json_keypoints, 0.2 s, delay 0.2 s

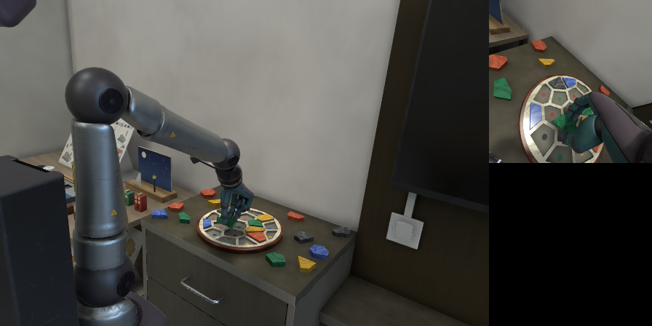R 461 -46 58, -14 5 -99, 99 0 -14, 26, tips 15 27 124, 23 67 125, 6 68 125, -10 42 56, -22 42 51. Base. Camera -351 -512 548, 84 44 -32, 48 -87 6
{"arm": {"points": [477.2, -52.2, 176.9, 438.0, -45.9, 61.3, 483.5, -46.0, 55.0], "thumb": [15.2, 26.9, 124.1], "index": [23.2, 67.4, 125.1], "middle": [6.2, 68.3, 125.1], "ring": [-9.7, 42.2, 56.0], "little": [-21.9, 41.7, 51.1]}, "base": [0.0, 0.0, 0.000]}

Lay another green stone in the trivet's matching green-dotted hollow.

{"arm": {"points": [430.0, -79.3, 169.6, 397.1, -77.1, 53.2, 427.0, -68.4, 49.1], "thumb": [16.2, 40.7, 120.3], "index": [22.4, 60.0, 123.2], "middle": [5.7, 60.9, 122.3], "ring": [-9.8, 42.3, 55.7], "little": [-21.4, 41.4, 51.2]}}
